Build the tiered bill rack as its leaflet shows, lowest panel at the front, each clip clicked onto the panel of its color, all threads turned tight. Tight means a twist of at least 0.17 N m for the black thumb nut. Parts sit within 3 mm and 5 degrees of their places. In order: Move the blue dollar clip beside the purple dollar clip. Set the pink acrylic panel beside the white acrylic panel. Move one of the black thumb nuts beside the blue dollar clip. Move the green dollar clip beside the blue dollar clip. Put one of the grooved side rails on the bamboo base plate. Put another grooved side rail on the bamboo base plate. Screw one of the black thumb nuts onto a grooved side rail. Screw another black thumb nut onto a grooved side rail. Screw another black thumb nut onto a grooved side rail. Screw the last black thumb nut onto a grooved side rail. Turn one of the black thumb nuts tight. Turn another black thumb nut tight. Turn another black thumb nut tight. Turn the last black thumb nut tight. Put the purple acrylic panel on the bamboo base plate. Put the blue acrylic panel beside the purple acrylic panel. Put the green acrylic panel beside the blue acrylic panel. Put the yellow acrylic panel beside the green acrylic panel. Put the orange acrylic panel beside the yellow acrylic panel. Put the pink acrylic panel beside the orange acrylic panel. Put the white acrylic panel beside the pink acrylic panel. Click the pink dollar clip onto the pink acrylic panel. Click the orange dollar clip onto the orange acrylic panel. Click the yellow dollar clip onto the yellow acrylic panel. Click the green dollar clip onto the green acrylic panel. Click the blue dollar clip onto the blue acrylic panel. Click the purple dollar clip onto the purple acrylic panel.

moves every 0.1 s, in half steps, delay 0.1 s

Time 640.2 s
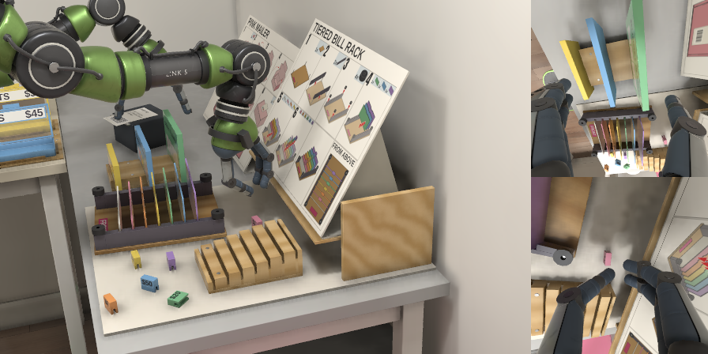C524 R488648572526594521574467558012t500485646i512514647m488514647e412574528 L433630640500600500600500501126t500575645i512426646m488426647e339600607

R498528498e504526502 Le513528506
R496520498e504518502 Le511522505
R496514498e504510502 L498500498
Re504504502
hold
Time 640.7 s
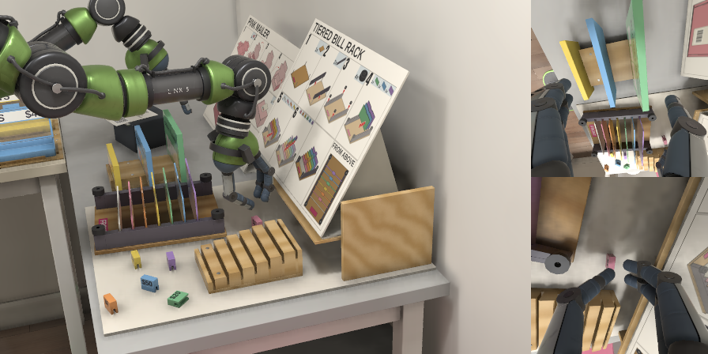C524 R488653572526594521574467558012t500485646i512514647m488514647e412579527 L433630640500600500600500501126t500575645i512426646m488426647e340604607

hold
R498498500
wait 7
R498502498t500496500i500505500m500505500
R498506498t500495500
R499510496498500500500
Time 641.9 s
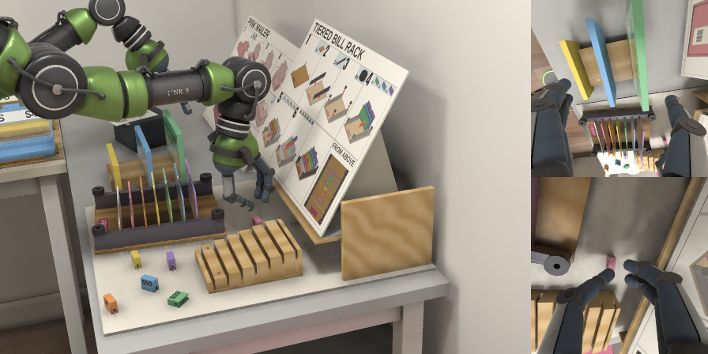C524 R488654572526594521574467558015t500484646i512515647m488515647e412579528 L433630640500600500600500501126t500575645i512426646m488426647e340604607

R497514496
R497518496
R497524496
R498530498
R498536498
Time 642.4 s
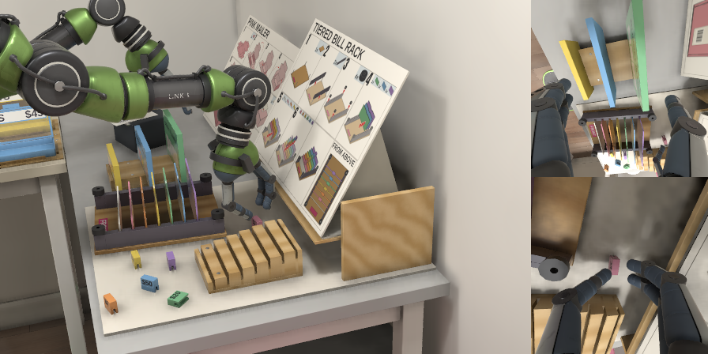C524 R487659571526595520574467558021t500480646i512518647m488518647e414577528 L433630640500600500600500501126t500575645i512426646m488426647e340604607

R498530498
R496522498
hold
hold
hold
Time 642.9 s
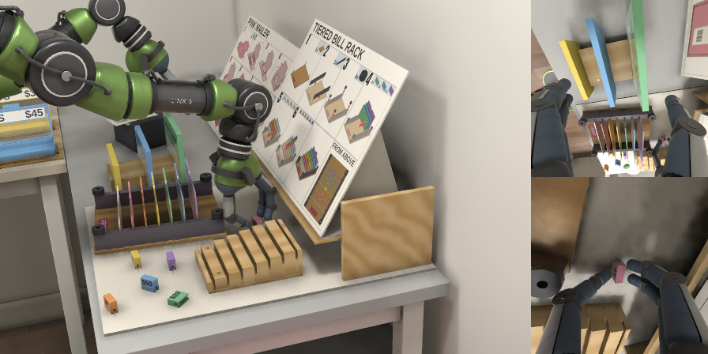C524 R487664571526595520574467558021t500480646i512518647m488518647e416574530 L433630640500600500600500501126t500575645i512426646m488426647e340604607

hold
R498498498
hold
hold
Rt500505500i500496500m500496500
Rt500506500i500495500m500495500
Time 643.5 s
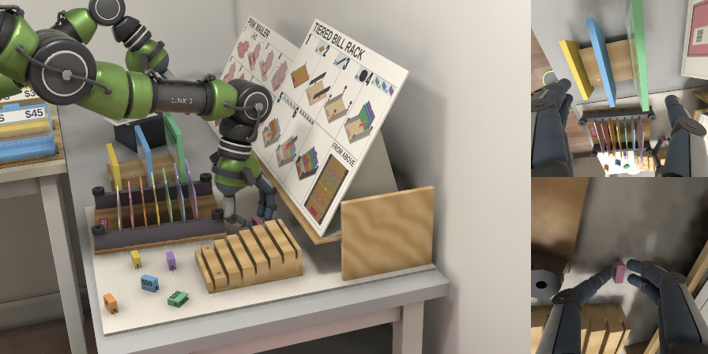C524 R488664571526595520574467558021t500480646i512518647m488518647e416574530 L433630640500600500600500501126t500575645i512426646m488426647e340604607

Rt500506500i500495500m500495500
Rt500506500i500495500m500495500
Rt500506500i500495500m500495500
Rt500502499i500499499m500499499
Rt500513494i500491496m500491496
Rt500523486i500482491m500482491
